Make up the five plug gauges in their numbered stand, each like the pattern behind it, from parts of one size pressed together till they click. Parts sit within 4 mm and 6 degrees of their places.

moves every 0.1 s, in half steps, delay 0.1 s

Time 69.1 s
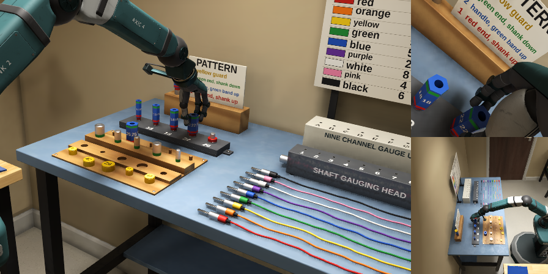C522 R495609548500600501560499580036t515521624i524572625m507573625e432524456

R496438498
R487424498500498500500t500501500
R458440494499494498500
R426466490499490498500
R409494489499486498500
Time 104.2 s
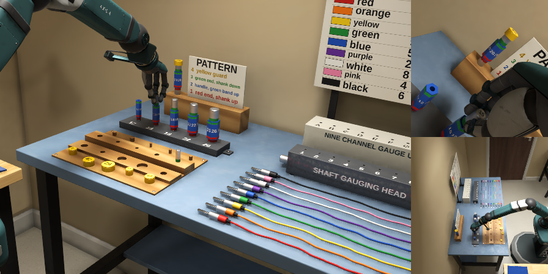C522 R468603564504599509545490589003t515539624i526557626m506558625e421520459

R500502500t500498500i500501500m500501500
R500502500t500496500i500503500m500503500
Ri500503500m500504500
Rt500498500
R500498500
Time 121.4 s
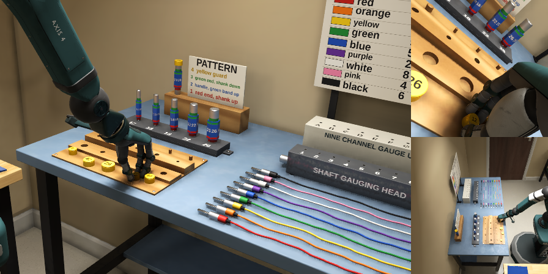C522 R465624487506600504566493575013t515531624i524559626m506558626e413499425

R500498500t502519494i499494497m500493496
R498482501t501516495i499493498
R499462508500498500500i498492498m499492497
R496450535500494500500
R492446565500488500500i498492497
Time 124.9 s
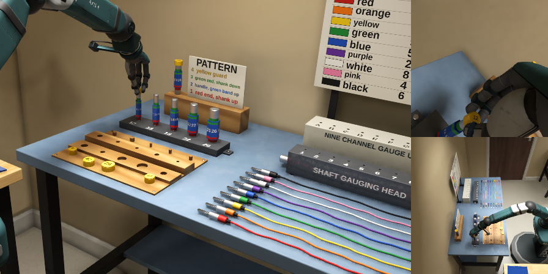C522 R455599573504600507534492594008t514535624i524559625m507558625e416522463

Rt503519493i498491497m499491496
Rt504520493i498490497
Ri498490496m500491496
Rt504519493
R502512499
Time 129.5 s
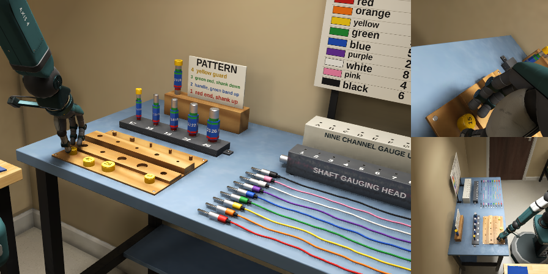C522 R420622517503600505524494597025t514527624i524567625m506567625e402500434

R498502491
R499504493
R499508496
R499510498
hold
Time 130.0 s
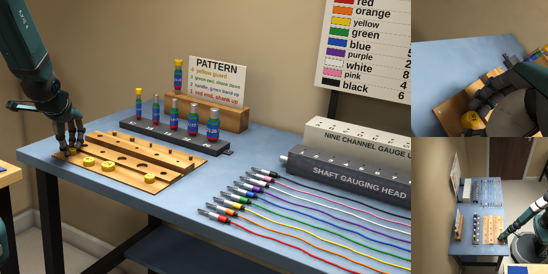C522 R419623515503600505524494597025t514527624i524567625m506567625e402500435

hold
hold
Rt501504500i500496500m500495500
hold
Ri500496500m500495500
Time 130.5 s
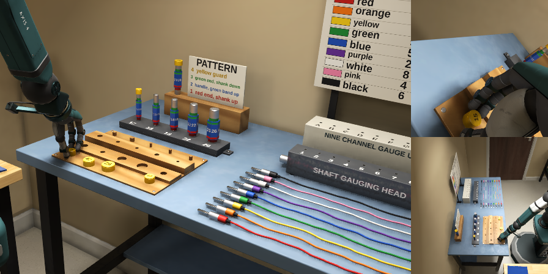C522 R419624515503600505524494597020t515529624i524564625m506564625e402500435

Rt500503500i500496500m500495500
Ri500496500m500495500
Rt500498500i500495500m500495500
Rt500502500i500499500m500499499
Rt501509498i499497499m500497498
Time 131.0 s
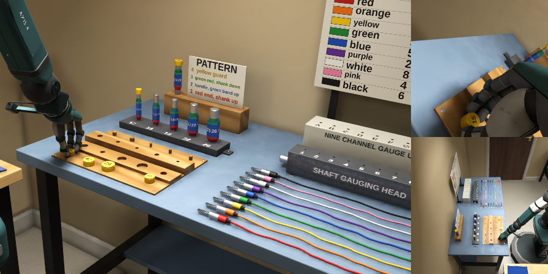C522 R419623515503600505524494597016t515529624i524560626m506559626e402500435

Rt502517495i499496498m500495497
Rt502517495i499494498m500493497
R502492499t501517495i499492497m499492497
R502474499t501515495i498491497
R512456511500502500500
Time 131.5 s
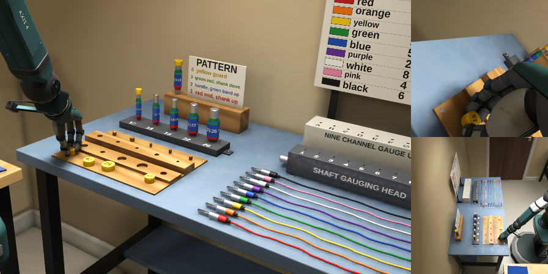C522 R419621515503600505524494597012t515533624i524560625m506559625e401499433

R531446534500506500500
R550446552500508500500
R560452561500508500500
R566460565500510500500
R567464566500510500500
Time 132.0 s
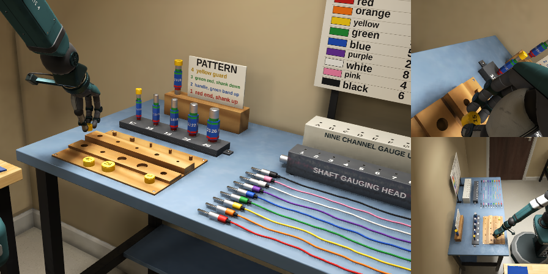C522 R432608529503600505531495595012t515533624i524561625m506559625e404500434

R567464566502508499500
R567464566502508499500
R570464566502508499500
R570464566502508499500
R567466566502506499500
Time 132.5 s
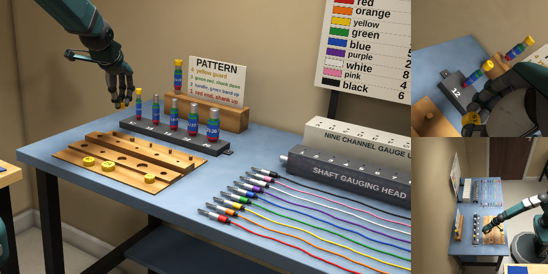C522 R451598547503600505538495592012t515533624i524561625m506559625e411506444

R567466566502506499500
R566470565502506499500
R561478559503506500500
R546494545
R528512526503502497500
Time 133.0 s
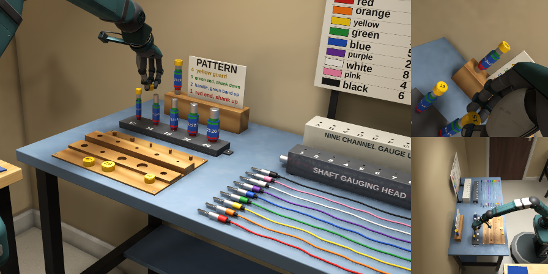C522 R467592563503600505543495590012t515533624i524561625m506559625e419517456

R513516512
R504508502
hold
hold
hold
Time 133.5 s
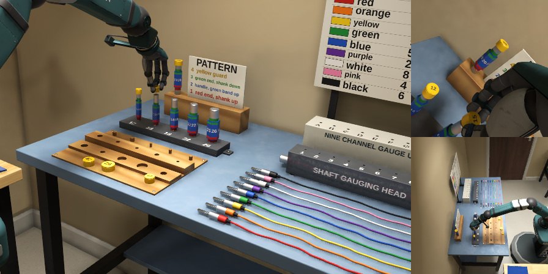C522 R468594565504600506543493590012t515533624i524561625m506559625e420518458

R501508502500502503500t501519494i498490497m500491496
R503512503498504504500t501520493i498489496m500490495
R503514500
R502512499
R500514500m500490496
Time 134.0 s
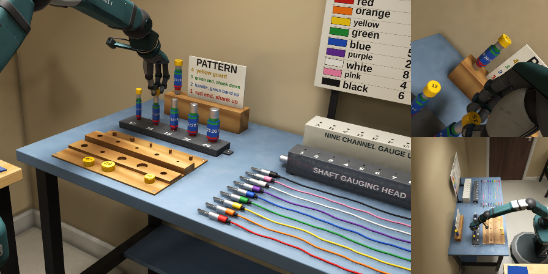C522 R469597565502600505545495589012t515533624i523560625m506559625e421520459

R500518500
R500518500
R499514498
R499516498
R499518498
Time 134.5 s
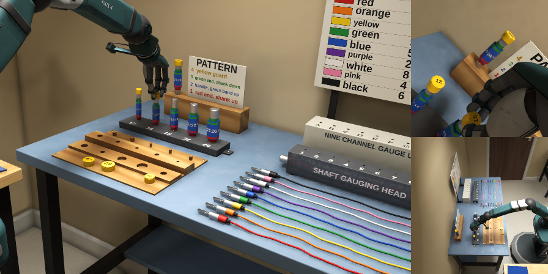C522 R469599565502600506545494589012t515533624i524560625m507559625e421520459

hold
R500516500
hold
hold
R500508500
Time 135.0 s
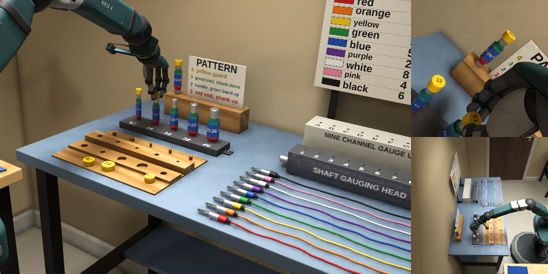C522 R469599565503600506545494589012t515533624i524560625m507559625e421520459

R500500500
R500494500
R498490501
R498490501
R500494500
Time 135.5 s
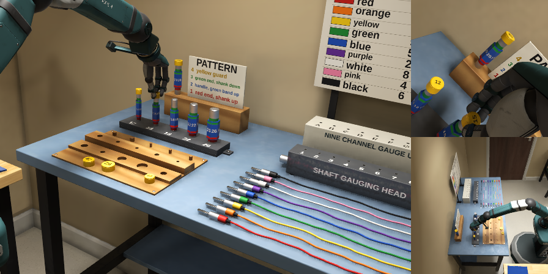C522 R468598565502600505545495589012t515532624i524560625m507559625e421520459

hold
hold
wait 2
R500506500t501511497i499495499m499495498
R500512500t500499500i500499500m500499500
R500510500t500498500i500502500m500502500
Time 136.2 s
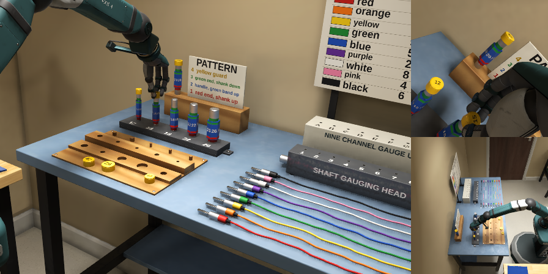C522 R469599565502600505545494589013t515532624i524561625m506559626e421520459

Rt500496500i500504500m501504500
R499502498t500494500i500508500m500510500
R500500500t500493500i500508500m500510500
R500496500t501497500i500504500m500506500
R500494500m500501500
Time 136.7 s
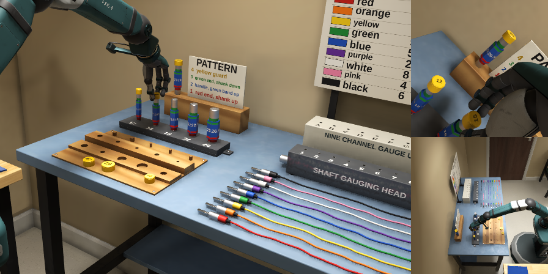C522 R469599565502600505545494589029t514525624i524568625m507569626e421520459

R500480500
R500464494
R501456470500502500500
R503462445500504500500
R505488422500506500500
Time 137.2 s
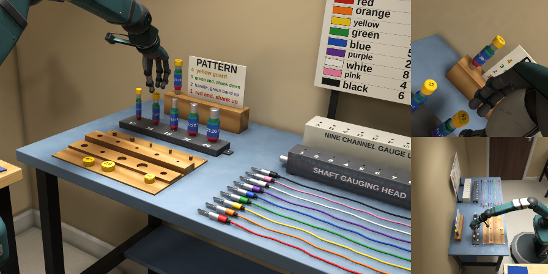C522 R469591559502600505546494589028t515525624i524568625m507569626e419514453

R506516408498508501500
R506530403498508501500
R506532403497508500500
R508534401497510500500
R508534401498510501500
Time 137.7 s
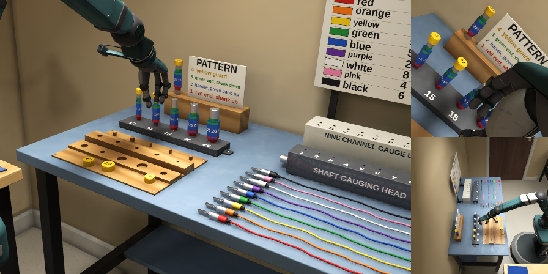C522 R470597536503600505552494585028t515525624i524568625m507569626e416506441

R506534403497510500500
R507534404497510500500
R507536404498512501500
R509536403498514501500
R509534403497514500500
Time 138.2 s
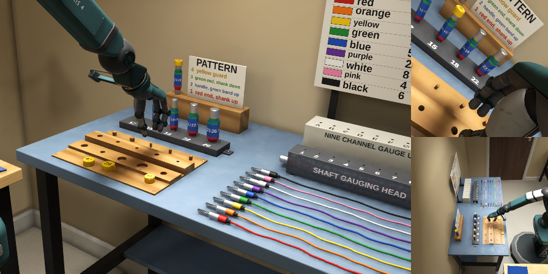C522 R471606509503600504561495579028t515525624i524568625m507569626e413500429

R507536404499514498500
R507538413499514498500
R507538425497512500500
R507536449497508500500
R505530472
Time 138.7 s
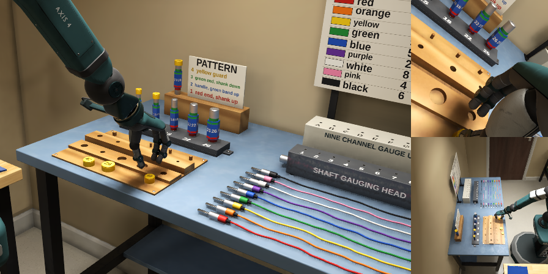C522 R472616487504600503570495571028t515525624i524568625m507569626e412498422

R504516486
hold
R502500499
hold
hold
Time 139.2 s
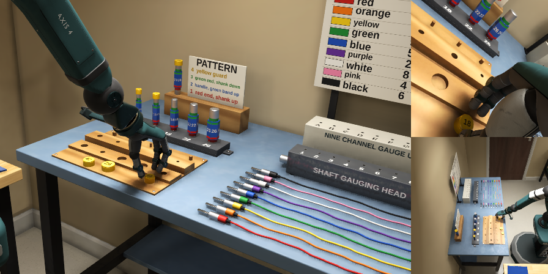C522 R472619485504600502571495571028t515525624i524568625m507569626e414498423

hold
R499508498
R496516495
R495514494
R493506492
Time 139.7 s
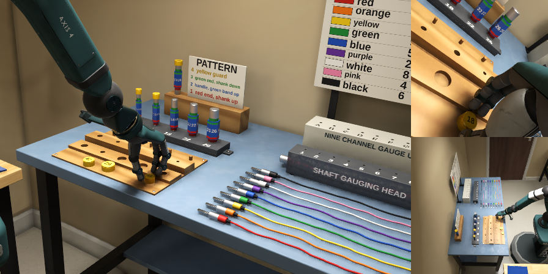C522 R472622484504600502571495571028t515525624i524568625m507569626e415499424

R491502492
R492504494
R496508495
R499510498
hold
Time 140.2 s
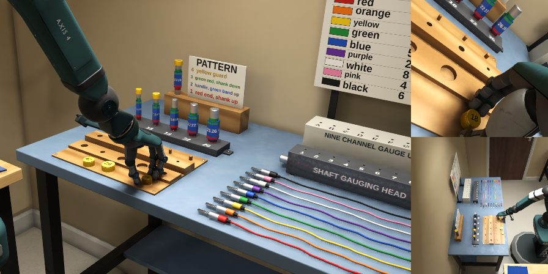C522 R470623482504600502571495571028t515525624i524568625m507569626e415499424

R500502500
R500500500500502500500
hold
R500500500500500500500
Rt500504500i500495500m500494500
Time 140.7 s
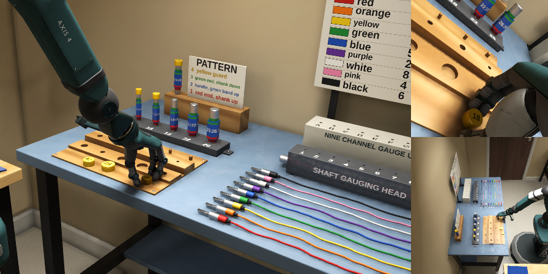C522 R470624482504600502571496570028t515525624i524568625m507569626e415499424

hold
Rt500504500i500495500m500494500
Rt500504500i500495500m500494500
Rt500501500i500495500m500494500
Rt500499500i500497500m500499499
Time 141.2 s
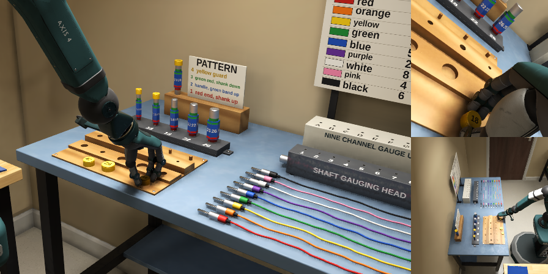C522 R470624482504600502571496570018t515528624i524562626m507561626e415499424

Rt500506498i499498499m499497498
Rt501514496i499496498m499495497
R500496500t502519495i499494498m499493497
R501480502i499493498
R502462509i499492498m500492497
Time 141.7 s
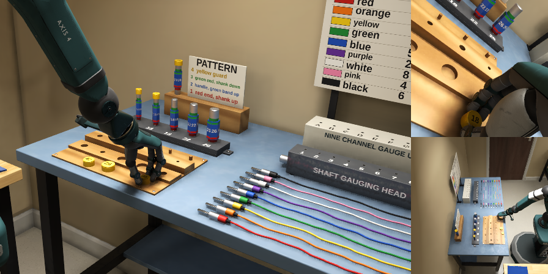C522 R470622483504600502571495570015t516531624i524562626m506561625e414498423

R506450537500494500500t501515496i498491497
R510446567500490500500
R513452586500488500500t501515495
R512458595500488500500
R514462599501488502500
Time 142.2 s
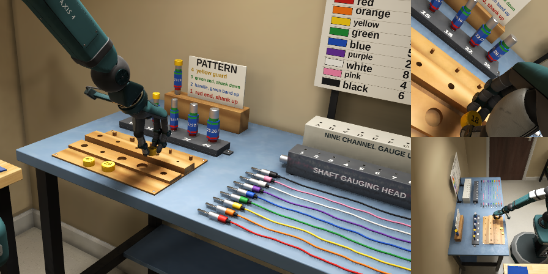C522 R473609500504600502564496576015t516530624i523561625m506560625e412499425

R514464599503490500500
R514464599502490499500
R512462600502490499500
R512462600503492500500
R514464599503492500500
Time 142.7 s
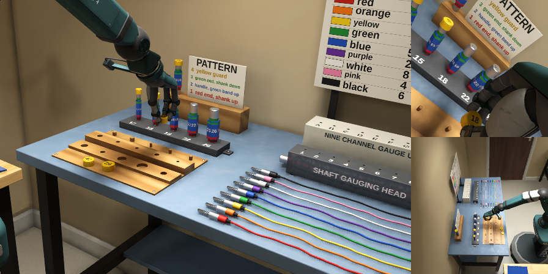C522 R478599527503600503557496582015t516530624i523561625m506560625e418504437

R514464599502492499500
R514466599502492499500
R513474592502494499500
R512486582503496500500
R507506554
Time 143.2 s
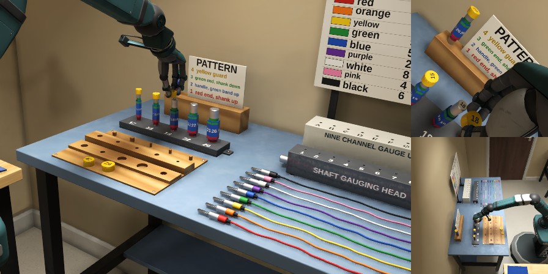C522 R481591550503600503552495585015t516530624i523561625m506560625e422513449

R502520527502498499500
R499516508
hold
Rt500516495i499492497
R500500500502500499500
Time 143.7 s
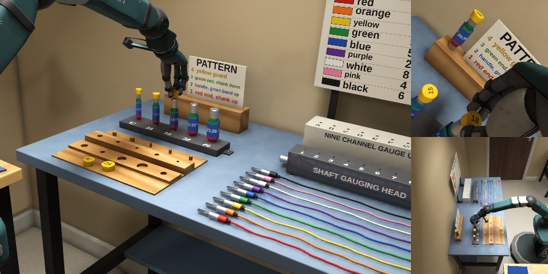C522 R482594556503600504551495586015t516530624i523561625m506560625e425518455

hold
hold
R501504502498504504500t501518494i499491497m499491496
R501508502497506508500t502520493i498490497m499490496
R503512500497504505500t502521493
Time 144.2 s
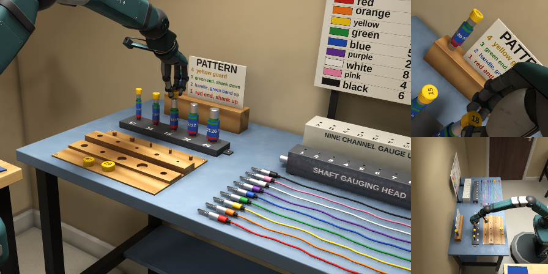C522 R482595556501600503553497585015t515531624i524561625m506561625e425519456

R503514500
R500514500t502520493
R500516500
R500516500
R500514500
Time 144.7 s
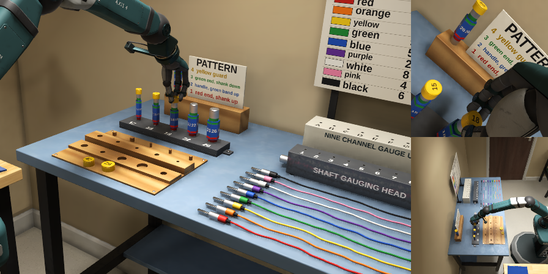C522 R482599556500600503554497584015t515531624i523561625m506561625e426520457

R499514498
R499516498
R499516498
hold
hold
hold
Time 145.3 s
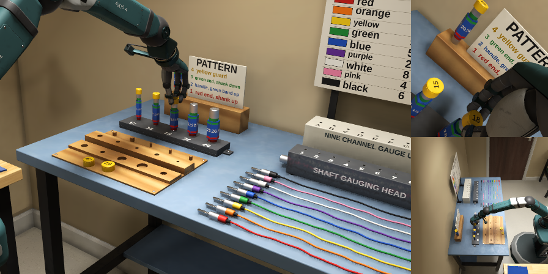C522 R482600556501600504554497584014t515531624i523561625m506561625e426520457

R500506500
R500498500
R500492500
R500488500
R500488500
hold
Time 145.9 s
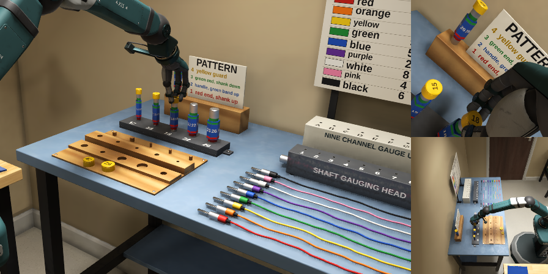C522 R482598556500600503554498584015t515531624i523561625m506561625e426520456

hold
hold
R500506500t501510497i499494498m500495498
R500512500t500501500i500499500m500499500
Rt500498500i500502500m500502500
Rt500496500i500505500m500504500
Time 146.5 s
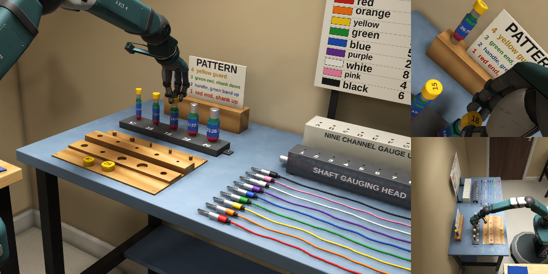C522 R482599557500600503553497584017t515529624i523562625m506561626e426520457

Rt500491500i500511500m500512500
R500500500t500490500i500511500m500513499
R500498500t500494500i500507500m500508500
R500492500t501499500i500502500m501502500
R499478498
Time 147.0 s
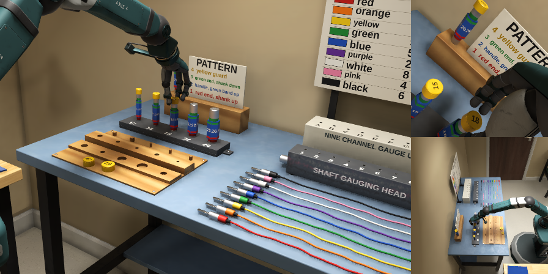C522 R482599557500600503554498584038t514520624i524573625m506574625e426520457

R493464492
R473468468500498500500
R448482442499496498500
R435500427499496498500
R432516424500496500500
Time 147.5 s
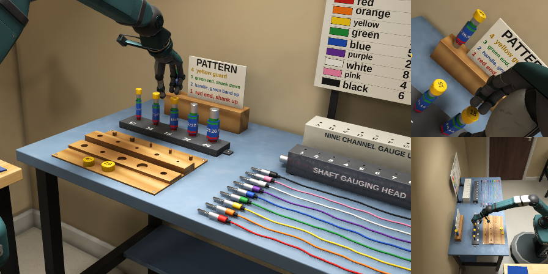C522 R474593548501600503552497585036t515521624i523573626m507573626e419510446

R431524425498494501500
R429526424497494500500
R429526424499494498500
R431526425499494498500
R431526425497494500500
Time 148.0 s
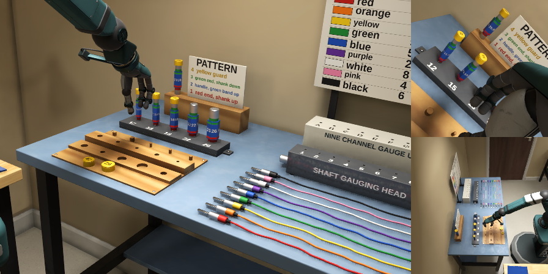C522 R456599527502600503547496588036t515521624i523573626m507573626e408499431

R431528425497492500500
R432532427498492501500
R433540431498492501500
R446554443498494501500
R462562459500494500500
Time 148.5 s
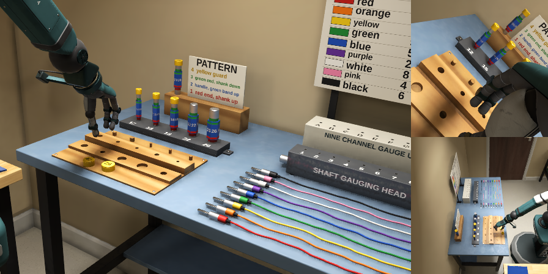C522 R438609507503600503541496591036t515521624i523573626m507573626e401496420

R477554480
R489542493
R496522498
R500506500
hold
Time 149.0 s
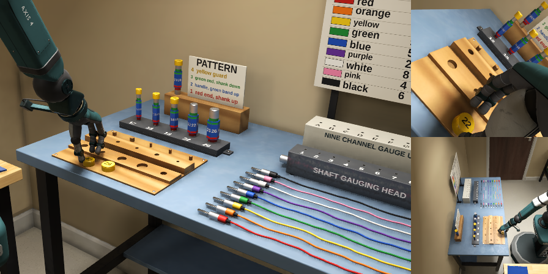C522 R434619503503600503539496592036t515521624i523573626m507573626e403497425

R500500500
R500502500t500505500i500495500m500494500
R500512500
R498522501i500495500m500494500
R498522501t500504500i500494500m500494500
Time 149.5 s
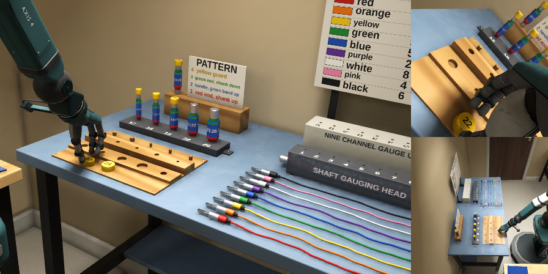C522 R434620503503600503539496592030t515524624i523570626m507569626e404497426

R500512500i500495500m500494500
Rt500503501i500494500m500494500
R500502500t499500500i500499500m500499499
R500502500t500507498i500497499m500497498
Rt501514496i499495498m499495497
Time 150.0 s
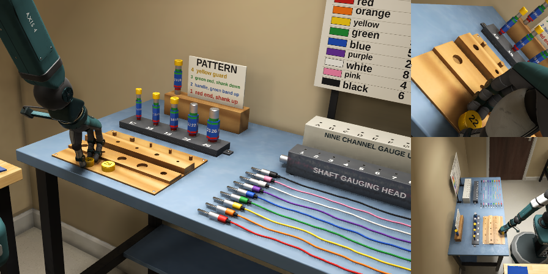C522 R433624503502600503539496592022t515526625i524564626m507563626e405498429

Rt502518495i499493498m499492497
R500496500
R503480500i499491497m500491497
R508462506
R532450522500504500500t501516495
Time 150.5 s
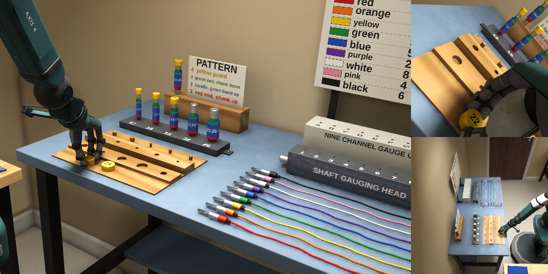C522 R434621503503600503539496592019t516528624i524563625m506563625e403497426

R556446541500508500500
R574452553500510500500
R582458556500512500500
R583462558500510500500
R583464558502510499500
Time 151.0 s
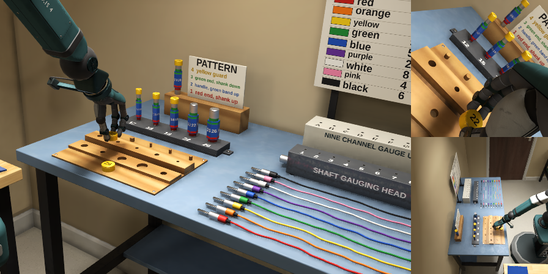C522 R449609514503600503546497589019t516528624i524563625m507562625e406498428

R583462558502510499500
R585462559502508499500
R586464558502508499500
R585464556502508499500
R583464558502508499500
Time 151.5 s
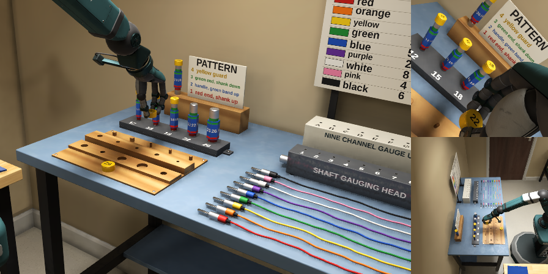C522 R474598532503600503554496584019t516528624i524563625m507562625e418506440

R583466558502506499500
R578474554502506499500
R570486548
R546504532503502497500
R524520516
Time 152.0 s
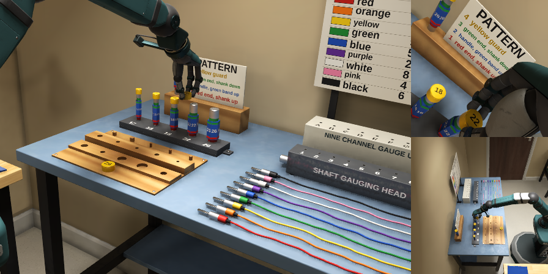C522 R494591547503600502558496581019t516528624i524563625m507562625e428517451

R510516505502502499500
hold
hold
hold
R500506500497498500500t501520494
